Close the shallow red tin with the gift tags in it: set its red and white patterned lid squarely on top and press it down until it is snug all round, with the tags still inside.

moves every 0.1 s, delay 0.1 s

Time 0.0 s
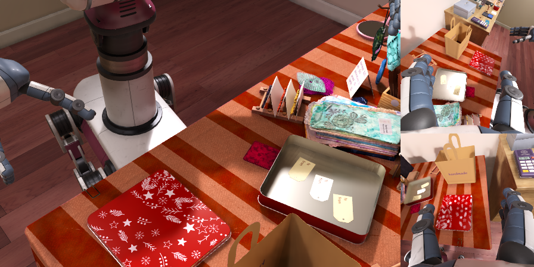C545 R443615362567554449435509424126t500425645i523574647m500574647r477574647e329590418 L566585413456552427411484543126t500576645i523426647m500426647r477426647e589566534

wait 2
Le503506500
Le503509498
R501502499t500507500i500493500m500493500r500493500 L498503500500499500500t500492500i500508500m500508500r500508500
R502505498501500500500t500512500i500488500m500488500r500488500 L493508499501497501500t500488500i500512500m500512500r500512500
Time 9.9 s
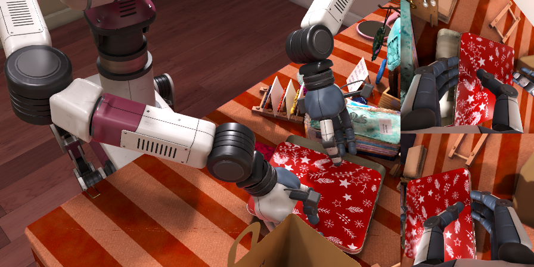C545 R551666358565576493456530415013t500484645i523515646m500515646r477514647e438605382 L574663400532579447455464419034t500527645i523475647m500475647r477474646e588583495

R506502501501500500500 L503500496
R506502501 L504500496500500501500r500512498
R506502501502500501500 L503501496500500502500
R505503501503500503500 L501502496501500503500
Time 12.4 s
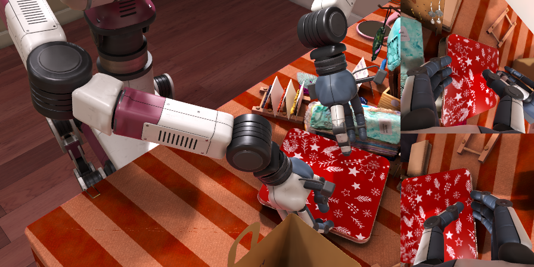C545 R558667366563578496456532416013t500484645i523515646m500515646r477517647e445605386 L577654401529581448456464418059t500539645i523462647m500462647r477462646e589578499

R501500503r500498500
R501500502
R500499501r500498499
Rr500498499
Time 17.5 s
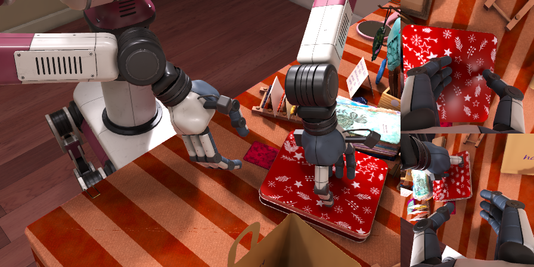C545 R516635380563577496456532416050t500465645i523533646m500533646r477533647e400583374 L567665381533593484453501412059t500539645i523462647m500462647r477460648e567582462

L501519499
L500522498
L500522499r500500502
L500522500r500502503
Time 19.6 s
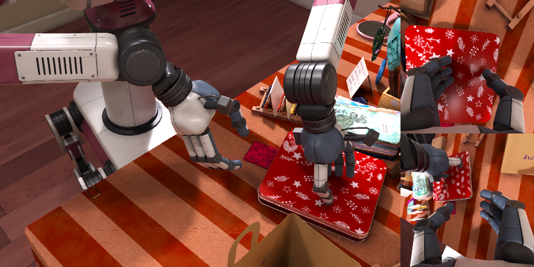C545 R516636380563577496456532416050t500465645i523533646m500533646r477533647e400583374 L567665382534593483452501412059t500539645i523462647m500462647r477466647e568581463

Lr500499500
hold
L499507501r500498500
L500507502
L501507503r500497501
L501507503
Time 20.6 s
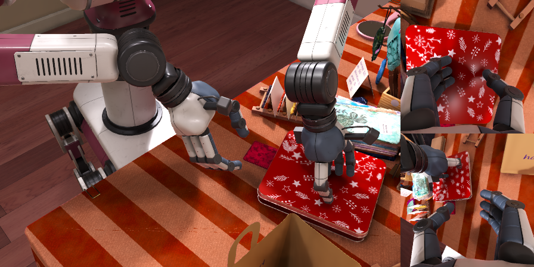C545 R516636379563577496456532416050t500465645i523533646m500533646r477533647e400583374 L568665383533593483453501412059t500539645i523462647m500462647r477468645e569581464

Lr500489502
Lr500487502
Lr500486502
R502502499 L501505501t500504500i500497500m500497500r500482502
R507504498 L499501497t500512500i500488500m500488500r500471501
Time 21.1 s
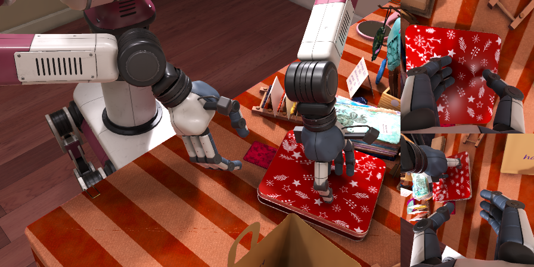C545 R516636380563577496456532416050t500465645i523533646m500533646r477533647e400583374 L568665384533593483453500412059t500539645i523462647m500462647r477467645e569581464

R513508497 L498496494t500520500i500480500m500480500r500461498
R522514495 L503494497498500499500t500519500i500481500m500481500r500462494
R530518493 L509492502r500491498
R534519492 L515494508497500499500r500508501
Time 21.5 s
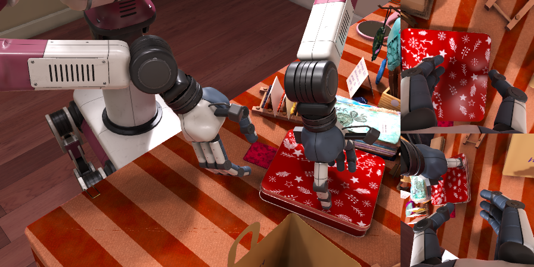C545 R521639378563578496456532416050t500465645i523533646m500533646r477533647e406585374 L567663382533593482453500412092t500555645i523445647m500445647r477430645e569580464

R534521492 L519496511497500498500r500513503
R534521492 L520497513497500498500r500508502
R533521492 L520498513497500498500r500504501
R534520492 L520499514497500498500
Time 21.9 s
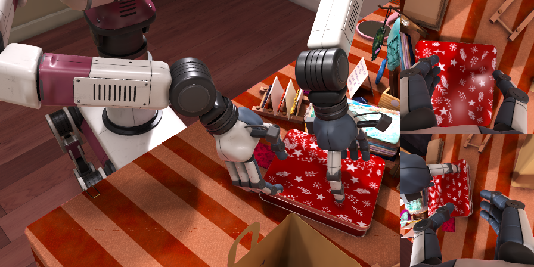C545 R536647375563578497456532416050t500465645i523533646m500533646r477533647e421589376 L575661386536591478453497412103t500561645i523440647m500440647r477437646e574577470

R534521492 L520500514497500498500
R533522492499501500500 L520499513497500498500
R531523493 L519500513497500499500
R526521494 L516504511497499499500
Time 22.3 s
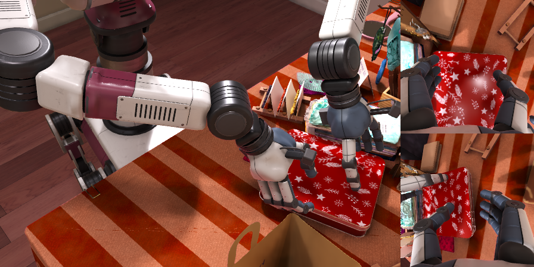C545 R550656371563578496456532416050t500465645i523533646m500533646r477533647e436596380 L584660392539588473453494412104t500561645i523440647m500440647r477439647e579576478

R520518496 L512508508497499498500
R512514498 L507509504e504507505
R507510499 L503508502e503509503
Le501504500
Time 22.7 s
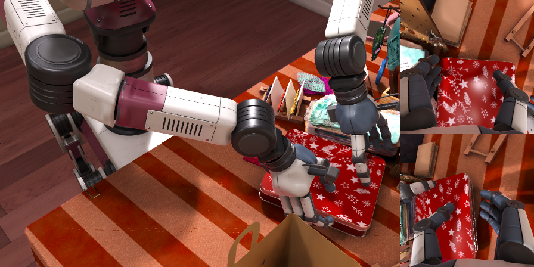C545 R559663370563578496455532416050t500465645i523533646m500533646r477533647e446602386 L589662395540586470453492412104t500561645i523440647m500440647r477439647e582577483

R501502500
hold
hold
hold
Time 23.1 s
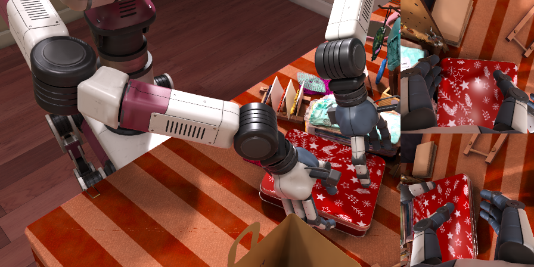C545 R560665369563578495455531416050t500465645i523533646m500533646r477533647e447603386 L589663396541587470453492412104t500561645i523440647m500440647r477439647e583578483

hold
R499501500
R498502501
hold
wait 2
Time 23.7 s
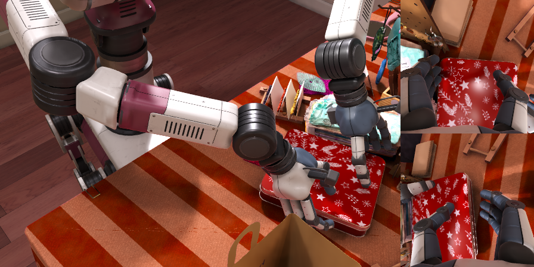C545 R559665370563578495455531416050t500465645i523533646m500533646r477533647e446603386 L589663396541587471453492412104t500561645i523440647m500440647r477439647e583578483

R491492504 L497498498t500493500i500507500m500507500r500508500
R481483507 L492496496501500501500t500489500i500511500m500511500r500512500
R473478508 L486495493502500501500i500511500m500511500r500512500
R469477509 L483497491503500502500t500492500i500511500m500511500r500512500
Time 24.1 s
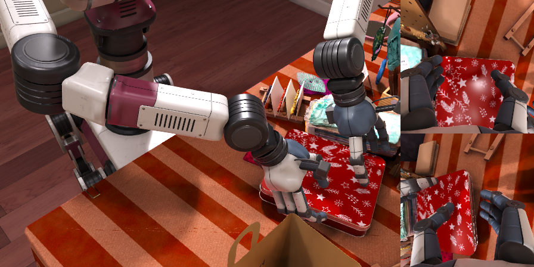C545 R554660372563577495455531416050t500465645i523533646m500533646r477533647e442599383 L587662394540587471453492412089t500555645i523448647m500448647r477448647e582578482

R466477510e464484486 L481500490504500502500t500495500i500511500m500511500r500512500
R465477510e464486489 L481501490504500502500t500495500i500510500m500510500r500505500
R465477511 L480501490503500502500t500493500i500505500m500505500r500505500
R465478511 L480502491503499502500t500491500i500503500m500503500r500503500
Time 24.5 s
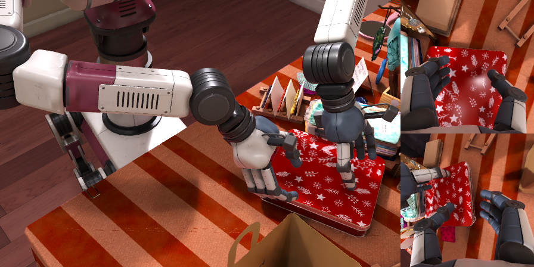C545 R540650376563577495455531416050t500465645i523533646m500533646r477533647e427592377 L579661390537590476454496412071t500549645i523460647m500460647r477458647e578577475

R465478511 L480503491503499502500t500499500r500502500
R466478510 L481503490503500502500t500488499i500509499m500509499r500508499
R471481509 L484504492503500502500t500496500i500501500m500501500r500501500
R478485507 L487506493503500502500t500487498i500506499m500506499r500507499
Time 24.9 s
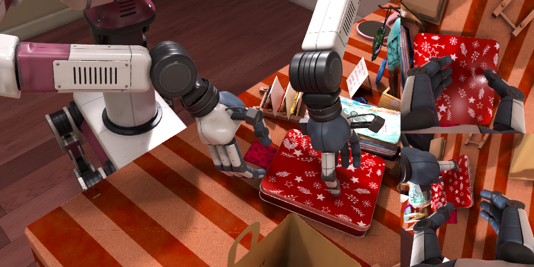C545 R525641380563577495455531416050t500465645i523533646m500533646r477533647e411585375 L570663386535592481454499411058t500541645i523465647m500465647r477464646e573578468

R485490504 L492507495t500501500i500497500m500497500r500498500
R490494503 L497507498501500501500t500502500
R495497502 L500508500
L500509500t500502500
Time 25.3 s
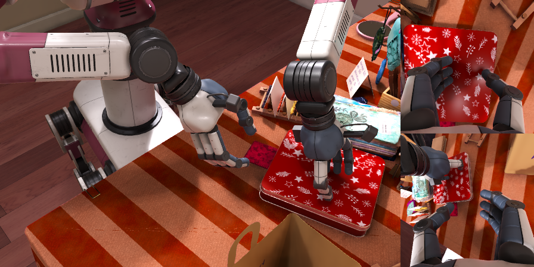C545 R519637382563577495455531416050t500465645i523533646m500533646r477533647e404582374 L567666385533593483455500411057t500538645i523463647m500463647r477463646e570580465

L500511500
L500514500r500499501
L500516501r500499502
R501500499 L500518501r500499503
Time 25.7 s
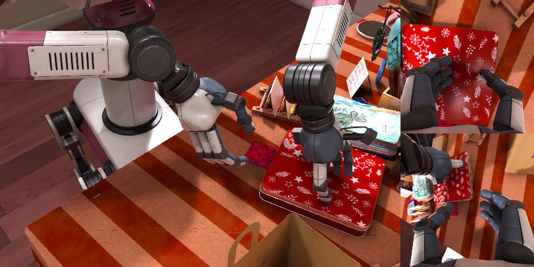C545 R519637383563578495455531416050t500465645i523533646m500533646r477533647e404582375 L567667385534593484454501411059t500539645i523462647m500462647r477462644e569581464

L500518501r500499504
hold
Lr500498505
Lr500498506
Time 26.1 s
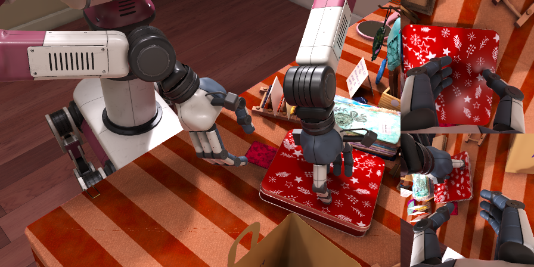C545 R519637383563578495455531416050t500465645i523533646m500533646r477533647e404582375 L568667385534593486454503411059t500540645i523462647m500462647r477463644e568582463

Lr500497506
hold
R502499498 Lr500496505
R503498497 Lr500496505
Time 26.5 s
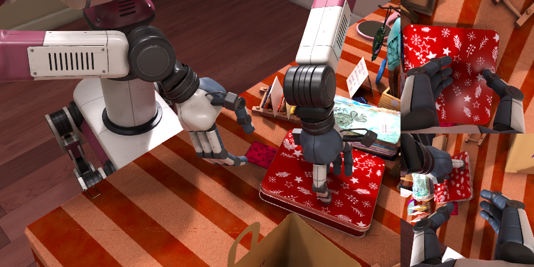C545 R518637383563578495455531416050t500465645i523533646m500533646r477533647e404582374 L567667385534593486454504411059t500540645i523462647m500462647r477463645e568582463

hold
Lr500495505
Lr500495505
hold
L501517501r500494505
L500512500r500494504
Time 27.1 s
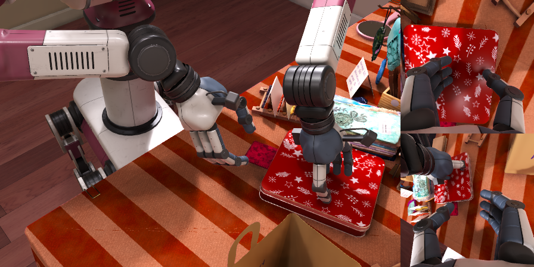C545 R519636382563578495455531416050t500465645i523533646m500533646r477533647e404582374 L567667385534593486454504411059t500540645i523462647m500462647r477463647e568582463

L500505499
L500496499r500494502
L500485502
L500473509r500497499
